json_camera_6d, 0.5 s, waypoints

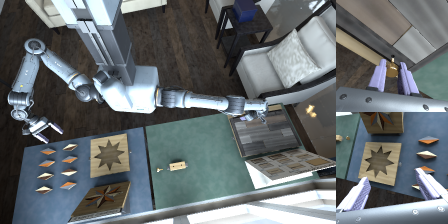R -682 143 1047, 45 69 57, -84 54 2, 94. L 572 38 1327, -13 21 97, -77 59 -24, 26. Base. Camera 1331, -4 -41 -91
{"right": {"position": [-0.682, 0.143, 1.047], "rotation": [0.296, 0.491, -0.819, -0.844, 0.536, 0.016], "gripper": 0.094}, "left": {"position": [0.572, 0.038, 1.327], "rotation": [0.625, 0.776, -0.084, -0.769, 0.594, -0.236], "gripper": 0.026}, "base": [0.000, 0.000, 0.000]}

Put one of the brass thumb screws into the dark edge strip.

{"right": {"position": [-0.681, 0.143, 1.047], "rotation": [0.296, 0.491, -0.819, -0.844, 0.536, 0.016], "gripper": 0.094}, "left": {"position": [0.573, 0.042, 1.338], "rotation": [0.627, 0.774, -0.091, -0.769, 0.595, -0.234], "gripper": 0.000}, "base": [0.000, 0.000, 0.000]}
